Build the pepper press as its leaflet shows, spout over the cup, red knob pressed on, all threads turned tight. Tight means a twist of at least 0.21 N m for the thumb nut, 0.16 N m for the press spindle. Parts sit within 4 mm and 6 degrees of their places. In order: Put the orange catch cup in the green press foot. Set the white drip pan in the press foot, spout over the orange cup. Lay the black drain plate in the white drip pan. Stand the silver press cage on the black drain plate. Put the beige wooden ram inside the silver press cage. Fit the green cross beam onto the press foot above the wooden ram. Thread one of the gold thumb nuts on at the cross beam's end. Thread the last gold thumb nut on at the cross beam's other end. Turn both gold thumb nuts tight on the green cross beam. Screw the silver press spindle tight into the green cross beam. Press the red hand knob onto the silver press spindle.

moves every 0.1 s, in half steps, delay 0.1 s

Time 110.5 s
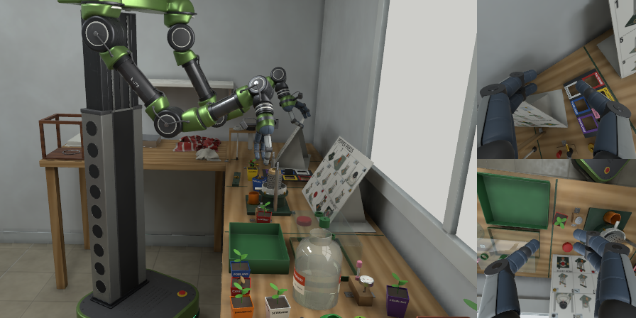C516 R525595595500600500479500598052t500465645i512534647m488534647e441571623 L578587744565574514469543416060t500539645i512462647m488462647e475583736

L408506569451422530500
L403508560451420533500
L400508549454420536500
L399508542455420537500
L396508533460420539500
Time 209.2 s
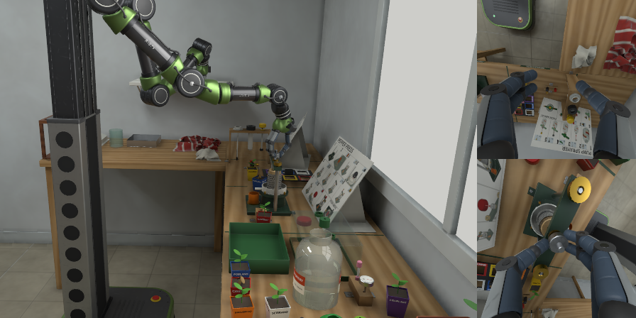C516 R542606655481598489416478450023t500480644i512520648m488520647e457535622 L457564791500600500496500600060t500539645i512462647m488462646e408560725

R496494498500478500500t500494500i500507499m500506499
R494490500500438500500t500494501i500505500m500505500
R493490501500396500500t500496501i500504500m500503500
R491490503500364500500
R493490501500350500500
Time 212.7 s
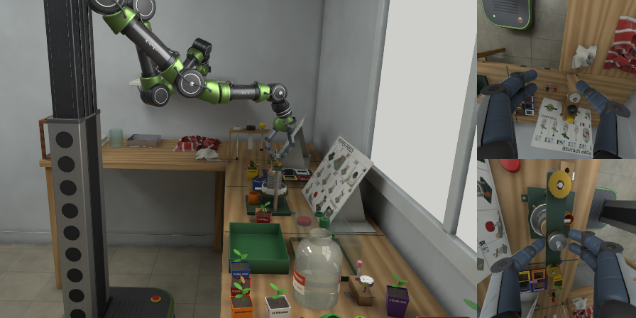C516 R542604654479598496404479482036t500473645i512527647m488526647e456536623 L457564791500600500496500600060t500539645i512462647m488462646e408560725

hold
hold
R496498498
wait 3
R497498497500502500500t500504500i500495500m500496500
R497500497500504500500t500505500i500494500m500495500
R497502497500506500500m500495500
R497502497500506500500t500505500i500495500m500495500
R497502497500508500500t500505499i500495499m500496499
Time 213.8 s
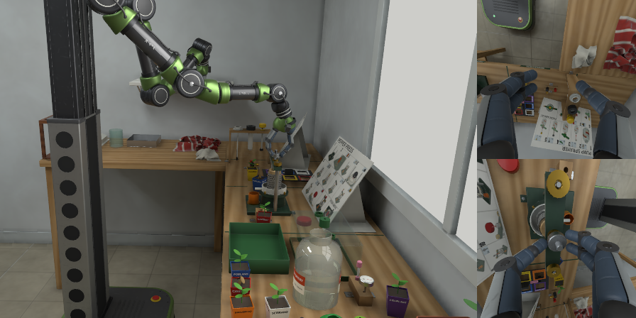C516 R542605654479598496404478485025t500478645i512521647m488521647e456536623 L457564791500600500496500600060t500539645i512462647m488462646e408560725

R497500497500518500500t500519492i500484494m500485495
R496500496500554500500t500524489i500481493m500481493
R496498493500596500500t500522490i500483493m500483493
R495498491500626500500t500522490i500483493m500483493
R495498491500642500500
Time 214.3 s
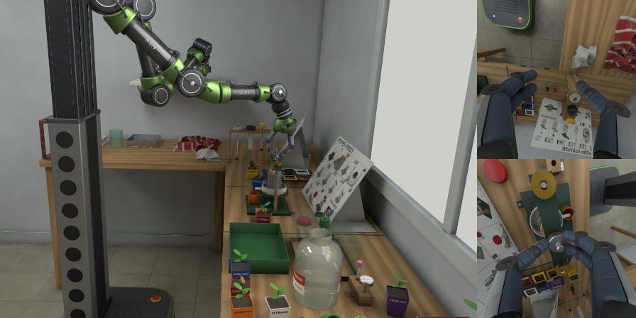C516 R542605654478597506406478526018t500482644i512517646m488518646e457535624 L457564791500600500496500600060t500539645i512462647m488462646e408560725

R492498491500646500500m500483494
R492498491499648499500
R490498493499648499500
R490498496497648500500
R490498496499648501500t500521491i500484494
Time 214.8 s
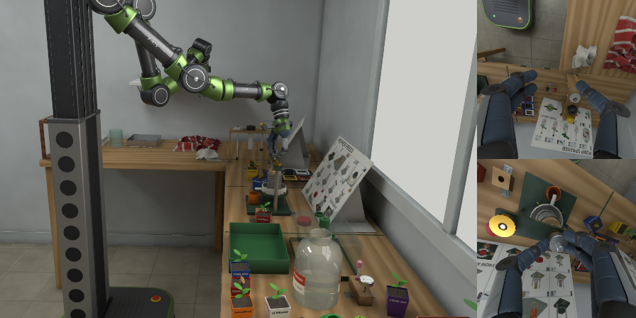C516 R541605653494597522473478594018t500482644i512517646m488518646e460530626 L457564791500600500496500600060t500539645i512462647m488462646e408560725

R489498497499646501500
R490498498499646501500
R490498498499646501500
R492498500501648501500t500520492m500484494
R493498501501648501500
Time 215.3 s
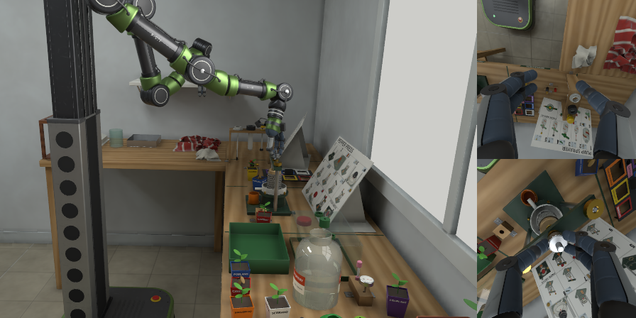C516 R541605654515598516565478572018t500482644i512517646m488518646e466524627 L457564791500600500496500600060t500539645i512462647m488462646e408560725

R493498501501648501500t500519492i500485494
R494498503499646501500
R494498503500646500500m500485494
R497498503501646501500
R497498503501648501500
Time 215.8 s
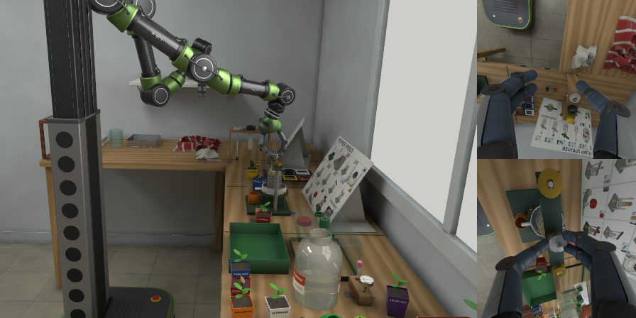C516 R541605654522597496596478482018t500482644i512517646m488518646e466524625 L457564791500600500496500600060t500539645i512462647m488462646e408560725

R499498501501648501500
R500498503501648501500
R501498501501648499500
R501498499501648499500
R501498499501648499500
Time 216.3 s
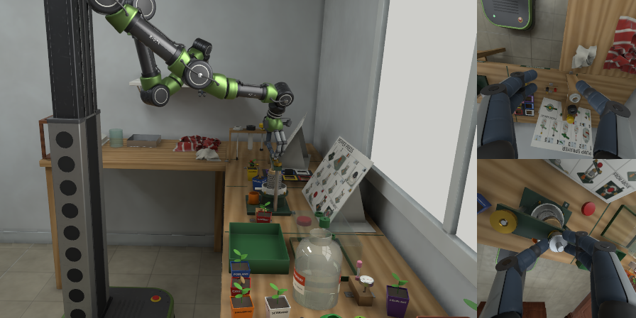C516 R541605655508597479534478409018t500482644i512517646m488518646e462530623 L457564791500600500496500600060t500539645i512462647m488462646e408560725

R503498497501648499500
R502498496501646499500
R502498496501646499500
R502498493501642499500
R500498494501618499500
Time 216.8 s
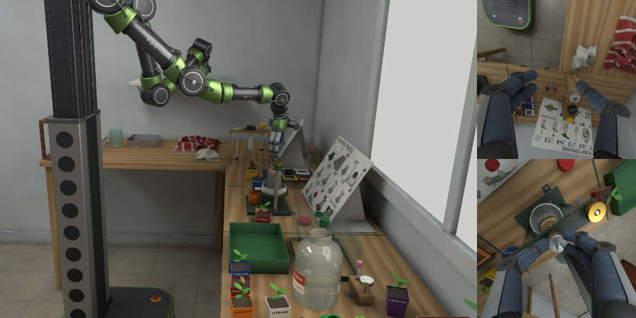C516 R542606655486598483440478423018t500482644i512517646m488518646e458535622 L457564791500600500496500600060t500539645i512462647m488462646e408560725

R499498496499586499500
R499498496499550499500m500484494
hold
hold
hold
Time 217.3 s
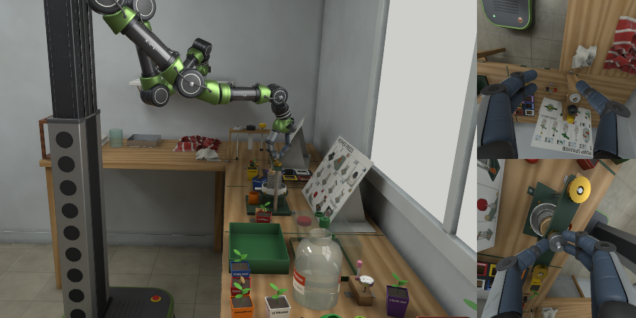C516 R542606654481598490415479451018t500482644i512517646m488518646e457535622 L457564791500600500496500600060t500539645i512462647m488462646e408560725

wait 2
Rt500510496i500492497m500492497
R496500498500498500500t500501500i500499500m500499500
R496500498500496500500t500499500i500501500m500501500
R496500498500494500500t500497500i500503500m500502500
R496498498500490500500t500497500i500504500m500504500
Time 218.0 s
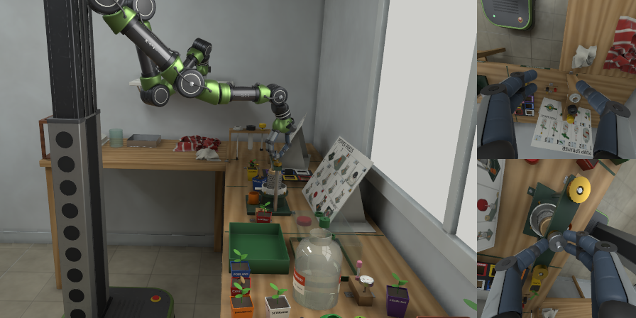C516 R542606655482598489416479450023t500479644i512519646m488520646e457535622 L457564791500600500496500600060t500539645i512462647m488462646e408560725

R496496498500478500500t500495500i500506500m500506500
R496494498500438500500t500494501i500506500m500506500
R494494500500396500500t500496501
R493492501500364500500
R491494503500350500500
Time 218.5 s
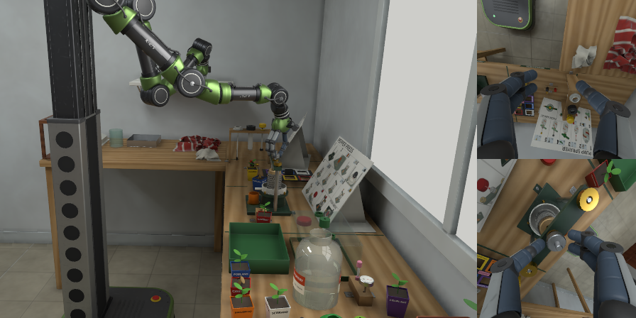C516 R541605655488597481448477417036t500473645i512526646m488526646e458535622 L457564791500600500496500600060t500539645i512462647m488462646e408560725

R492494500501344499500
R492496500503342500500
R493496498503342500500
R492498497501342501500
R493498496501342501500
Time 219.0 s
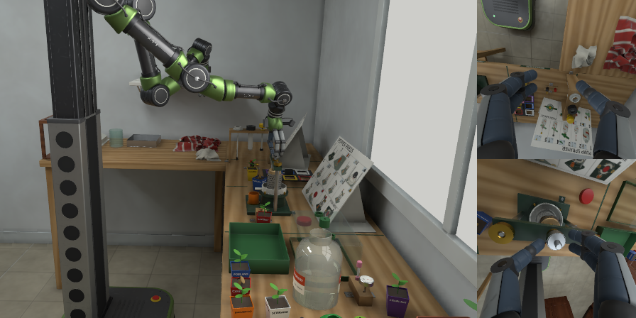C516 R541605654512597480549477416036t500473645i512526646m488526646e462530623 L457564791500600500496500600060t500539645i512462647m488462646e408560725

R492498494501342501500
R493496493501342501500
R493496493500342503500
R493496493500342503500
R495496491500342503500
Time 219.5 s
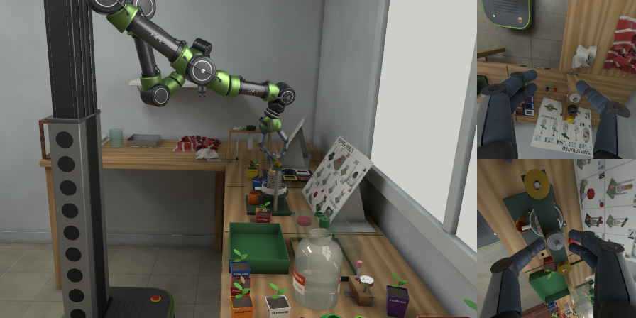C516 R541605654523597501597477506036t500473645i512526646m488526646e467523626 L457564791500600500496500600060t500539645i512462647m488462646e408560725

R496498493499342501500
R496498493499342501500
R499498493499342501500
R499498493500342500500
R502498493499342499500
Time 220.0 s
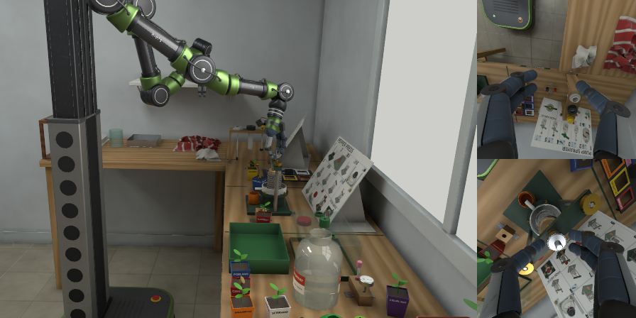C516 R541605653507597522529477593036t500473645i512526646m488526646e465525627 L457564791500600500496500600060t500539645i512462647m488462646e408560725

R502498496499342499500
R503498497499342499500
R501498499499342499500
R503496500499342499500
R500498500499342499500
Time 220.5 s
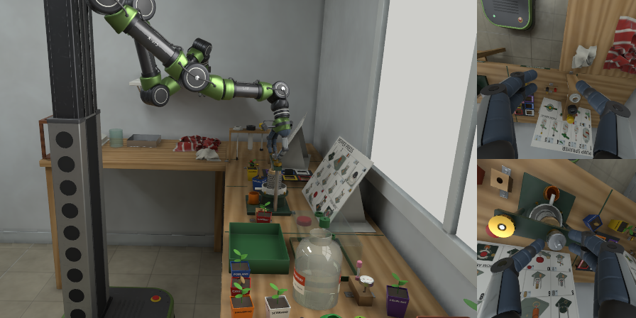C516 R542605654485597518439477575036t500473645i512526646m488526646e459532625 L457564791500600500496500600060t500539645i512462647m488462646e408560725

R501498501500342497500
R500500500500348497500
R503498500499376496500
R501498499499410496500
R500498500500448497500
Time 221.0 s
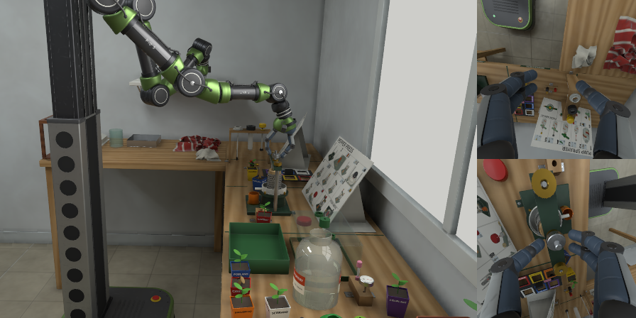C516 R542605654478598498403478494036t500473645i512526646m488526646e456535623 L457564791500600500496500600060t500539645i512462647m488462646e408560725

hold
hold
hold
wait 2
R497500497t500505500i500496500m500496500
R497500494500502500500
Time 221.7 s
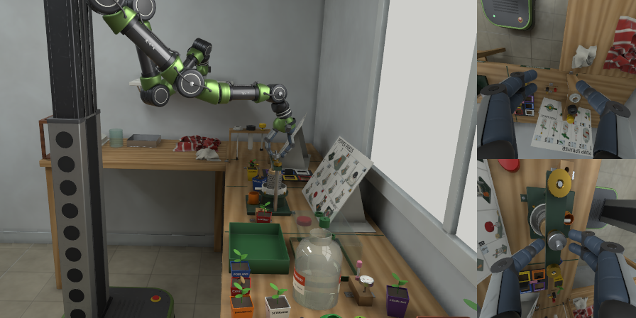C516 R542605654479598496404478483036t500473645i512526646m488526646e456535623 L457564791500600500496500600060t500539645i512462647m488462646e408560725

R499502496500504500500t500505500i500496500m500496500
R499502496500506500500t500505500i500496500m500496500
R497502497500510500500t500503500i500496500m500496500
R497500497500518500500t500501500i500501500m500501500
R496500496500554500500t500510496i500494498m500493498
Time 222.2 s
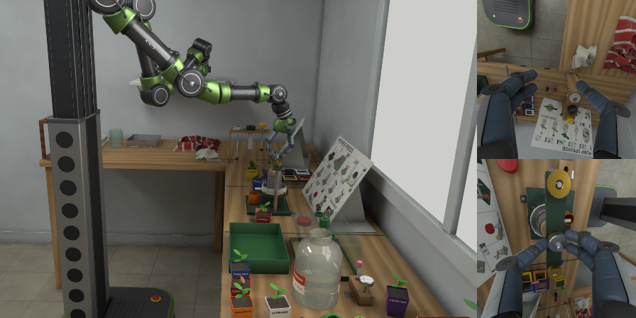C516 R542605654479598497403478487024t500480645i512520646m488521646e457535623 L457564791500600500496500600060t500539645i512462647m488462646e408560725

R496500493501594501500t500523489i500484494m500483494
R495500491500626500500t500532481i500475489m500475489
R493498490500642500500t500531483i500478491
R492498491499646499500i500477491m500476490
R490498493499648499500i500476490
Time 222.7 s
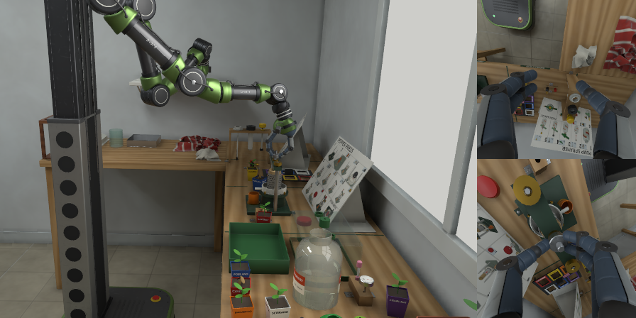C516 R542606653481597513418477552018t500483643i512518645m488519645e458533625 L457564791500600500496500600060t500539645i512462647m488462646e408560725

R489496494497648500500m500475489
R490498496499648501500i500477490m500476489
R490498496499648501500t500529485m500476490
R490498498499648501500
R490496498499648501500
